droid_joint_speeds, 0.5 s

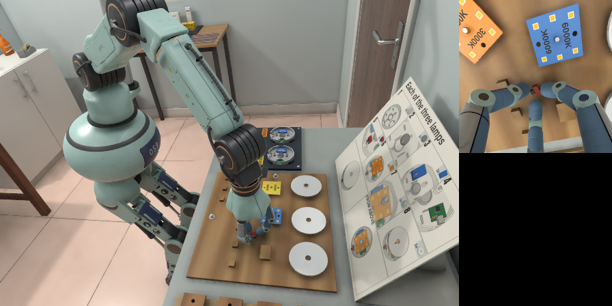R joints 35 50 75 7 48 5, 475 -352 28, 0 0 -100, 71 -70 -1, 17, tips 0 -17 147, 14 8 147, -14 8 146. Torso joints 264. Base. Camera 596 -784 617, -25 75 -61, 97 20 -14

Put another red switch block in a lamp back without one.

[0.00, -0.06, 0.01, 0.00, 0.06, 0.00, 0.88, 0.000, 0.000, 0.000, 0.000, 0.000, 0.000, 0.000, 0.000, 0.000, 0.000, 0.000, 0.000, 0.000]
